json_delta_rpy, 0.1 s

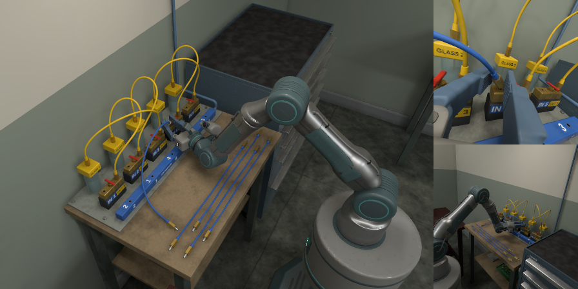R 790 -52 104, 92 -38 1, -38 -92 0, 23. Base. Camera 175 866 1051, 30 -65 -70, -90 -44 3

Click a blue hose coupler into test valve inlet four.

{"arm": {"position": {"x": 0.8, "y": -0.5, "z": 3.3}}}
